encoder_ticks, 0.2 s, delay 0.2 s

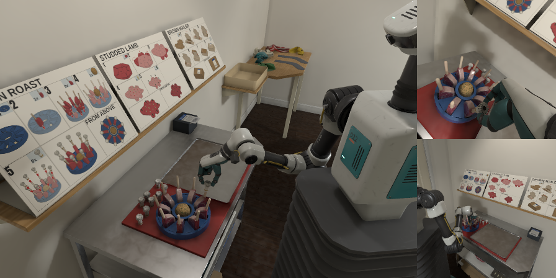R joints -9 19 127 8 -76 28, 402 -290 159, 10 11 -99, 96 -26 7, 14, tips 16 25 125, 15 62 125, 7 45 62, -10 43 55, -22 42 50. Torso joints 444. Base. Camera 507 515 884, -11 -83 -54, -99 11 3
1946,2259,3498,2139,1179,2369,14,16,25,125,15,62,125,7,45,62,-10,43,55,-22,42,50,444,0,0,2048

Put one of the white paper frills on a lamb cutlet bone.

1946,2259,3498,2139,1179,2370,17,16,21,125,15,66,126,7,45,62,-10,43,56,-21,41,51,444,0,0,2048
